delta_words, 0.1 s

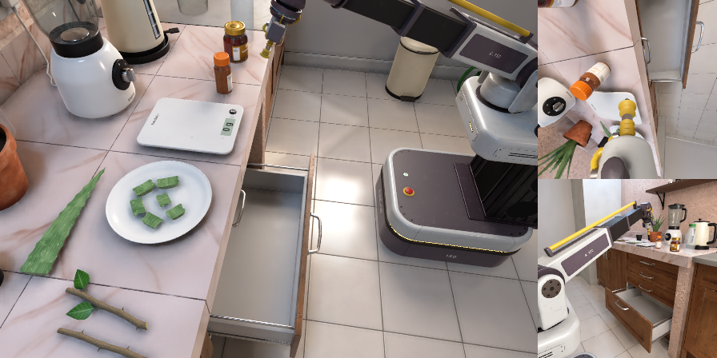R -2 446 760, -39 92 -10, 92 37 -16, 40. Camera 1424, 1 77 64, 100 -2 0

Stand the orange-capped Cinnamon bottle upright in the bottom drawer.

R left 42 up 19 away 15 tipaway 2 tipright 6
